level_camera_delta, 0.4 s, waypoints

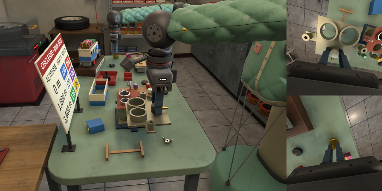R -174 448 1464, 1 100 0, 9 0 100, 12. L 41 324 552, 0 100 0, -13 0 99, 30. Base. Camera 496, 1 46 89, 100 -1 0

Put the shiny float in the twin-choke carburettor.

R499490500499500500488 L500499499501501499490 B500500500
